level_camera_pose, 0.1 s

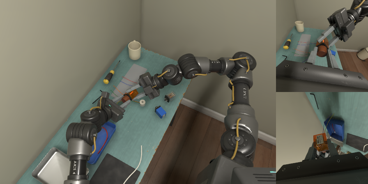R -31 812 514, -85 50 -15, 51 71 -49, 34. L -61 804 479, 54 44 72, 79 2 -61, 31. Camera 1033, 0 84 54, 100 0 0
R492703379415550485551571451034 L485701370554544572579502439031

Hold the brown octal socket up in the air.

R493703379415550485551571451001 L485701370554544572579502439000
